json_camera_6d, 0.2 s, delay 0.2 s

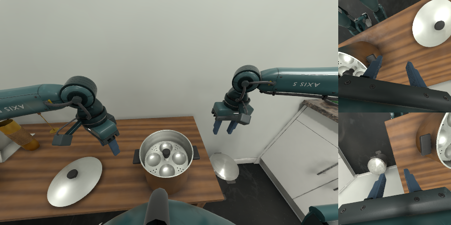R 208 70 439, -1 78 62, -100 1 -3, 46. L -205 118 390, 0 79 61, -84 -33 44, 60. Base. Camera 549, 0 -79 -62
{"right": {"position": [0.208, 0.070, 0.439], "rotation": [0.035, 0.622, -0.783, -0.999, 0.014, -0.033], "gripper": 0.046}, "left": {"position": [-0.205, 0.118, 0.390], "rotation": [-0.547, 0.513, -0.662, -0.837, -0.331, 0.436], "gripper": 0.060}, "base": [0.000, 0.000, 0.000]}

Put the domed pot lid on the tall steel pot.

{"right": {"position": [0.208, 0.071, 0.439], "rotation": [0.035, 0.621, -0.783, -0.999, 0.015, -0.033], "gripper": 0.046}, "left": {"position": [-0.308, 0.128, 0.388], "rotation": [-0.345, 0.570, -0.745, -0.939, -0.206, 0.277], "gripper": 0.060}, "base": [0.000, 0.000, 0.000]}
